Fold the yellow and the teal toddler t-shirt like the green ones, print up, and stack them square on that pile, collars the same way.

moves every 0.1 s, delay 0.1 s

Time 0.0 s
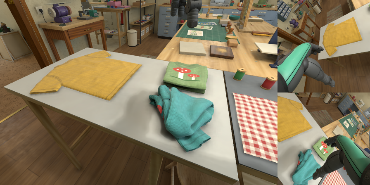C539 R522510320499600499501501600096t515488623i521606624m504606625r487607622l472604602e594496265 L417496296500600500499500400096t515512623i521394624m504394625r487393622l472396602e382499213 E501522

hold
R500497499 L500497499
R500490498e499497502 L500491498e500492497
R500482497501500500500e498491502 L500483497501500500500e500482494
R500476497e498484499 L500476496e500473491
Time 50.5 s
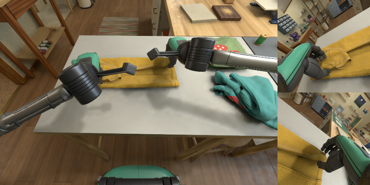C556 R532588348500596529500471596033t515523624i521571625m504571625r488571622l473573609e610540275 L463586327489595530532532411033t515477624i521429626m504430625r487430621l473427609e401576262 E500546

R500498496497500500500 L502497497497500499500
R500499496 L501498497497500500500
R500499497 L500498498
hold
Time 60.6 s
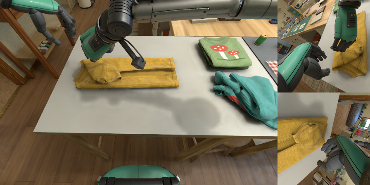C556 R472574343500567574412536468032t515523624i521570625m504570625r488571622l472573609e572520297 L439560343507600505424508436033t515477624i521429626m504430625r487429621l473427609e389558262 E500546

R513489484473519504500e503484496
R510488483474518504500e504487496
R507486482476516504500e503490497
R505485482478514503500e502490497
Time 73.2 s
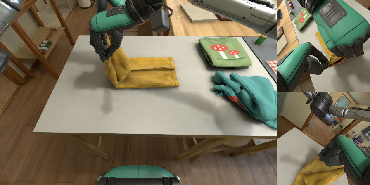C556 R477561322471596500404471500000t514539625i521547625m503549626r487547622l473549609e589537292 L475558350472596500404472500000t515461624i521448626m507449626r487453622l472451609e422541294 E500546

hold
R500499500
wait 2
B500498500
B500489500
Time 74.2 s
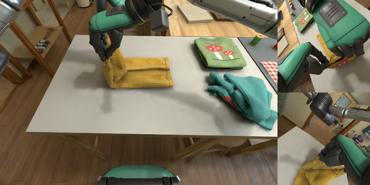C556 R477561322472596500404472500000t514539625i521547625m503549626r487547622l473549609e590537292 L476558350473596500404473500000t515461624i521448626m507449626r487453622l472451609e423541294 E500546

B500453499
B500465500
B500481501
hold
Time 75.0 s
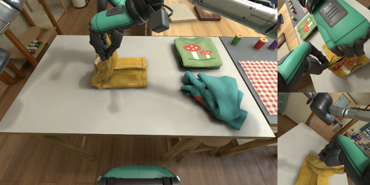C556 R477561322471596500404471500000t514540625i521547625m503549626r487547622l473549609e590537292 L476558350473596500404473500000t515461624i521448626m507449626r487453622l472451609e423541295 E500546

hold
L499500499
hold
hold
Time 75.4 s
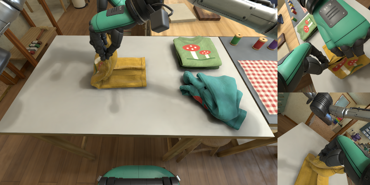C556 R477561322471596500404471500000t514540625i521547625m503549626r487547622l473549609e589537292 L476558350472596500404472500000t515461624i521448626m507449626r487453622l472451609e422541294 E500546

hold
R504501500500500501500 L504501500500500501500
R507502500500500502500 L507502500500500503500
R511504500500500504500 L512504500500500505500
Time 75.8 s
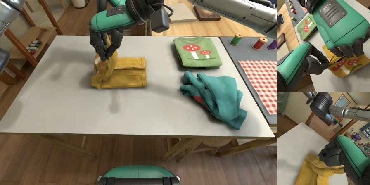C556 R477561322471596500404471500000t514540625i521547625m503549626r487547622l473549609e589537292 L476558350472596500404472500000t515461624i521448626m507449626r487453622l472451609e422541295 E500546

R515505500500500505500 L515506500500500506500
R517507500500500506500 L518508500501500507500
R518508500500500506500 L519510499501500508500
R517510500499500507500 L518511500501500508500
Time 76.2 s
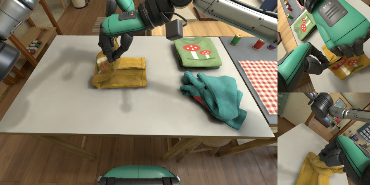C556 R483563322465593500407465500000t514540624i521547625m503549626r487547622l473549609e595542288 L481560350464593500407464500000t515461624i521448626m508449626r487453622l472451609e427540296 E500546

R516511501499500507500 L518512500500500508500
R515512501500500506500 L517513500500500507500e517493504
R515512500500500506500 L516514500500500507500e514490503
R514513500500500506500 L514515501501500507500e513489503
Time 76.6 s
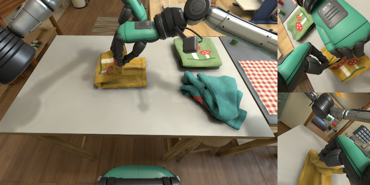C556 R489567323456590500410456500000t514540624i521547625m503549626r487547622l473549609e601548282 L488565350454589500411454500000t515461624i521448626m508449626r487453622l472451609e435539298 E500546

R513515501500500506500 L515516500501500507500e514492502
R512516501500500505500 L514517501500500507500e518495502
R512516501499500505500 L512518501500500507500e519499501
R511516501499500505500 L511518501500500506500e517502500
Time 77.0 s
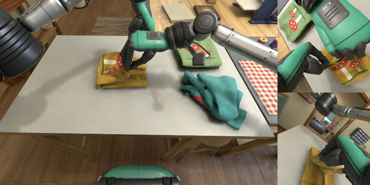C556 R494573323449586500414449500000t514540624i521547625m503549626r487547622l473549609e605553276 L494571351445584500416445500000t515460624i521448626m508449626r487453622l472451609e441535299 E500546

R510516501500500505500 L510518500501500505500
R508517500500500505500 L510518500501500505500
R507517500500500504500 L509518500500500505500
R507517500500500504500e502508492 L508518500500500505500
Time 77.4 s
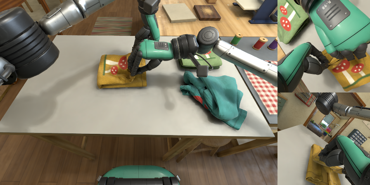C556 R498580323443582500418443500000t514540624i521547625m503550627r487547622l473549609e607559271 L498579351438579500421438499000t515460624i521448626m508449626r487453622l472451609e448536299 E500546

R506516500500500503500 L506517500500500504500
R504513500500500503500 L504513500501500503500
R502509500 L503509500
R501505500 L501504500500500501500
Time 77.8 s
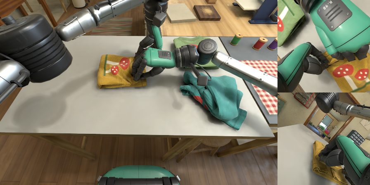C556 R500586323439579500421439500000t514540624i521547625m503550627r487547622l473549609e607562268 L500586351434575500425434500000t515460624i521448626m508449626r487453622l472451609e454538298 E500546

hold
hold
hold
hold
hold
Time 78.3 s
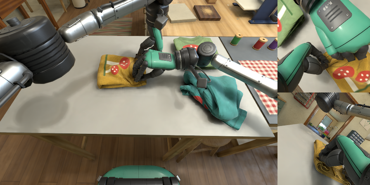C556 R501587323439579500421439500000t514540624i521547625m503550627r487547622l473549609e607563268 L501587351433574500426433500000t515460624i521448626m508449626r487453622l472451609e455539298 E500546

hold
R500500499
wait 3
R501499499 L501500500
R503498499 L503499500e503495500
R505497498 L504498500e504492500
R505496498 L504497500e504492500
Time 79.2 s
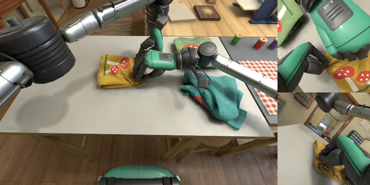C556 R501587323439579500421439500000t514540624i521547625m503550627r487547622l473549609e608563268 L501587351433574500426433500000t515460624i521448626m508449626r487453622l472451609e455538298 E500546

R504497498 L504498500e504494500
R504497498 L503499500e504495501
L502499500
L501499500
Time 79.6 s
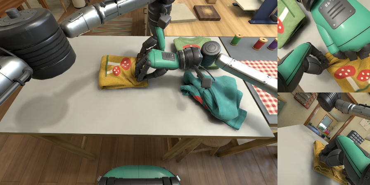C556 R503586322439579500421439500000t514540624i521547625m503550627r487547622l473549609e609562267 L503586351433574500426433500000t515460624i521448626m508449626r487453622l472451609e457535298 E500546

hold
hold
hold
R501498500t507543475i497478488 L500498500t506460477l500499500
R502497500t505531484i498487493m501493494r500505501l499505501 L501497500t504471485i498517492m497507495r500495501l499495501
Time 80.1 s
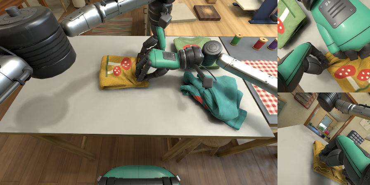C556 R503586322439579500421439500000t514540624i521547625m503550627r487547622l473549609e610562266 L503586351433574500426433500000t515460624i521448626m508449626r487453622l472451609e457535298 E500546

R502496499t503507496i500507501m500508499r499514501l498510501 L502496500t501494496i499499498m498495498r499485501l499488501e502493500
R502497499t502488500i500518501m501516499r499518500l499517500 L502497499t500511500i499486500m498487499r500483501l499482500e502491500
R502497500t502484500i500519501m501516499r500513500l500517500 L502497500t500515501i499486499m499486500r501488500l500486500
R503497500500500499500t502481501i499517498m501513499r501509499l501511499 L503497500500500499500t500518502i499484499m499486501r501491499l501493499
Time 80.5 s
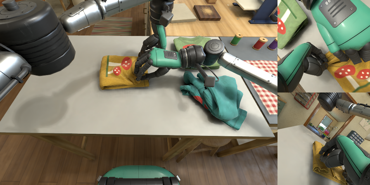C556 R504585322439579500421439500006t515538623i522558626m504560625r487561622l471561610e610561266 L504585351433574500426433500006t515463623i521442625m505441624r487439623l471438610e458533298 E500546

R503498500500500498500t500492501i499507500m500505500r501505500l501505499 L503497500t500508501i500493500m499494501l501495499
R503498500i499501499 L503497500500500499500t500502500i500498500
R503498500500500499500t499502500m500499500 L503498500500500499500m500501500
R503497500500500499500i500498500m500499500 L503498500t500499500
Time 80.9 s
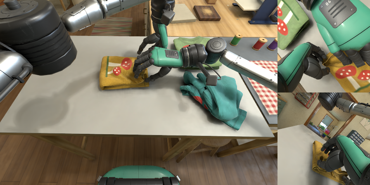C556 R505584322440580500420440500029t515525625i521569625m504568625r488568622l472569609e611560266 L505584351434575500425434500028t515475624i521432625m504432626r488432621l472431609e459532298 E500546

R503497500500500498500t500501500 L503498499500500499500
R504498500 L504498499
R504499500500500498500 L504498500500500499500
R504499500 L504498500
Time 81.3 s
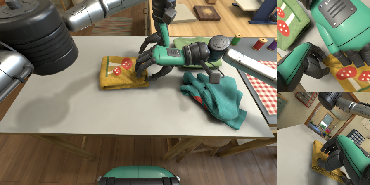C556 R507583322442581500419442500026t515526624i521567625m504568625r488568622l472569609e611559266 L507583351435576500424435500027t515474624i521432625m504433625r488432621l472430609e460532298 E500546

L503499500500500499500
R501500499
hold
hold
R500493500500501497500t500497500i500503500m500503500r500503500l500503500 L499494500500500498500t500503500i500497500m500497500r500497500l500497500
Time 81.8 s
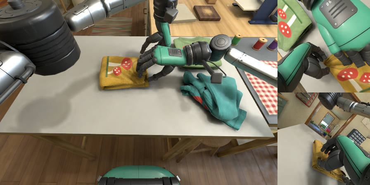C556 R508583322442582500418442500026t515526624i521567625m504568625r488568622l472569609e612559265 L508583351436577500423436500027t515474624i521432625m504433625r488432621l472430609e461532298 E500546

R500487499500503495500t500491500i500508500m500508500r500509500l500509500 L498487500500500495500t500508500i500492500m500491500r500491500l500491500e487492503
R499479499500504492500t500488500i500511500m500511500r500512500l500510500 L497479500500500491500t500511500i500489500m500488500r500488500l500488500
R499476497499505489500i500509500m500509500l500508500 L496475500500500489500t500509500m500491500r500491500
R499474497499508488500l500505500 L495474501500500488500
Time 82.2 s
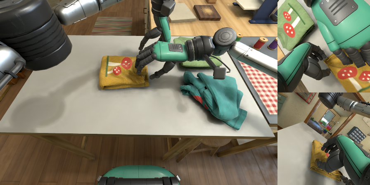C556 R508579322448585501415448503040t515519625i521574625m504574625r488575622l472577609e613554266 L507578351441581500419441500040t515480624i521425625m504425625r488425622l472422609e456529298 E500546

R499478496498511489500e507473502 L493478501500500488500
R498481495498514492500 L489481501499500489500
R497483494498515493500 L485482501499500490500
R496485493497515494500 L480484500499500490500
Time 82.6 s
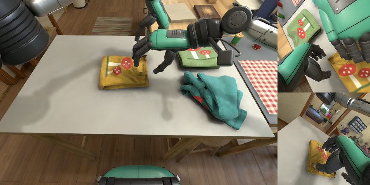C556 R508570321462592506409462517050t515514625i521579625m504579625r488580622l472582609e615544268 L505569352455589500411455500050t515485624i521421625m504421625r488420621l472418609e446528299 E500546

R495485493497516494500 L476485500500500490500
R494487492497516494500 L472487500500500490500
R493488492497516494500 L470488500499500490500
R492491492497515494500 L469490500499500490500
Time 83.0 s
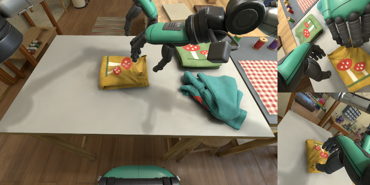C556 R507564318472596510412470538050t515514625i521579625m504579625r488580622l472582609e616538269 L496563352468595501405468500050t515485624i521421625m504421625r488420621l472418609e433529298 E500546

R492492493497516494500 L469492500499500491500e468504490
R492493494497516494500 L469495500500500491500
R492493495498516495500 L469496500500500490500
R491494496498516496500 L469499500499500490500
